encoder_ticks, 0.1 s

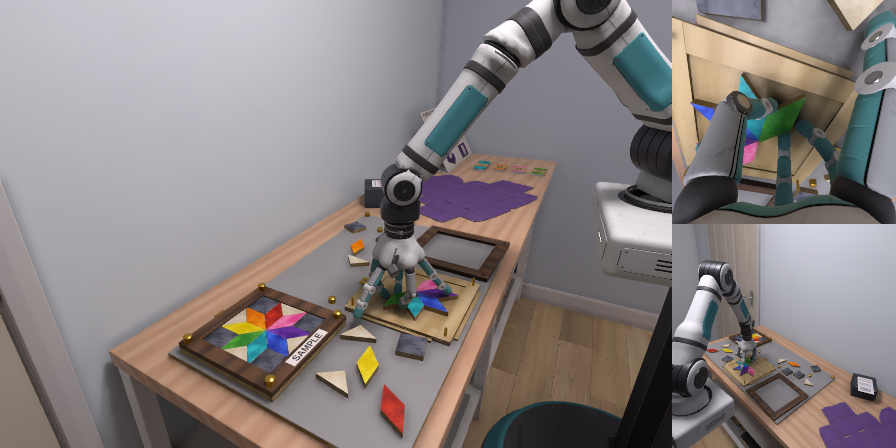R joints -29 38 105 0 36 70, 517 253 38, 0 0 -100, 75 -66 0, 35, tips 0 -26 147, 108 -35 133, 14 19 146, -15 21 147, -105 -34 136. Torso joints 693. Base. Camera 296 937 520, 43 -81 -40, -89 -46 -3
1721,2483,3248,2051,2459,2840,35,0,-26,147,108,-35,133,14,19,146,-15,21,147,-105,-34,136,693,0,0,2048

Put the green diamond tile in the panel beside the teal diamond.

1721,2487,3247,2051,2456,2840,32,0,-25,146,108,-35,133,14,19,146,-13,20,146,-109,-36,132,693,0,0,2048
